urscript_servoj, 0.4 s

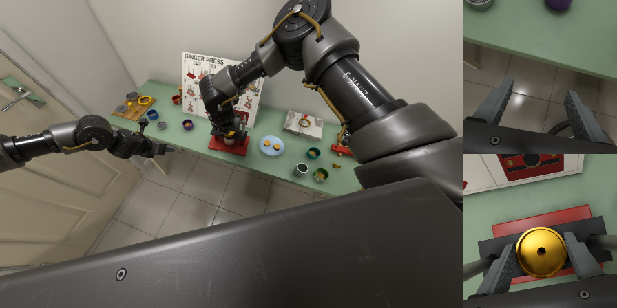R joints 101 0 -127 96 -65 -14 32, 571 -104 108, 38 -19 -90, -45 -90 0, 60. L joints 79 42 -102 111 -44 -32 -65, 557 196 76, 46 -27 -85, -50 -87 0, 65. Torso joints 768. Base. Camera 117 -14 648, 51 -11 -85, -21 -98 0
servoj([1.7688, -0.0029, -2.2235, 1.6684, -1.1310, -0.2393, 0.5552]) # right
rq_move(117) # right
servoj([1.3732, 0.7403, -1.7845, 1.9315, -0.7735, -0.5522, -1.1314]) # left
rq_move(104) # left
set_torso([0.768])
set_base([0.000, 0.000, 0.0000])

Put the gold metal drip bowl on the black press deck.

servoj([1.7665, -0.0039, -2.2242, 1.6663, -1.1306, -0.2405, 0.5547]) # right
rq_move(78) # right
servoj([1.3734, 0.7401, -1.7845, 1.9321, -0.7741, -0.5526, -1.1306]) # left
